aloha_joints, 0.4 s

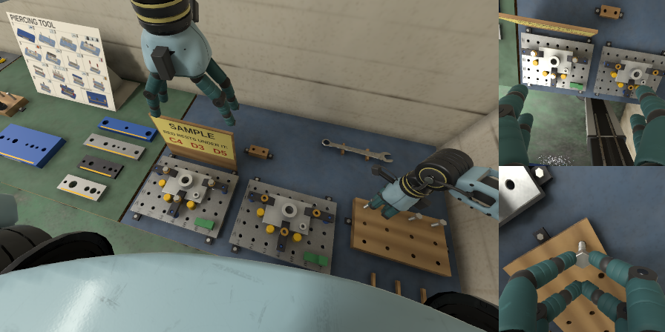R joints 48 81 -76 119 -110 70 -101, 361 -341 81, 0 0 -100, 79 -61 0, 10, tips 19 -12 130, 19 14 131, -19 5 128, -19 -5 128. L joints 116 48 -87 119 116 -101 164, 363 142 396, 0 0 -100, 0 -100 0, 112, tips 19 66 131, 19 -66 131, -19 -66 131, -19 66 131. Torso joints 831. Base. Camera 119 9 653, 48 7 -87, 15 -99 0
[2.020, 0.838, -1.516, 2.078, 2.028, -1.754, 2.863, 1.00, 0.019, 0.066, 0.131, 0.019, -0.066, 0.131, -0.019, -0.066, 0.131, -0.019, 0.066, 0.131, 0.836, 1.412, -1.319, 2.074, -1.914, 1.215, -1.770, 0.09, 0.019, -0.012, 0.130, 0.019, 0.014, 0.131, -0.019, 0.005, 0.128, -0.019, -0.005, 0.128, 0.831, 0.000, 0.000, 0.000]

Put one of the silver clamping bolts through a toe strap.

[2.019, 0.838, -1.516, 2.077, 2.028, -1.754, 2.862, 1.00, 0.019, 0.066, 0.131, 0.019, -0.066, 0.131, -0.019, -0.066, 0.131, -0.019, 0.066, 0.131, 0.897, 1.388, -1.271, 2.219, -1.892, 1.353, -2.075, 0.00, 0.019, 0.008, 0.120, 0.019, -0.019, 0.111, -0.019, -0.019, 0.112, -0.019, 0.019, 0.112, 0.831, 0.000, 0.000, 0.000]
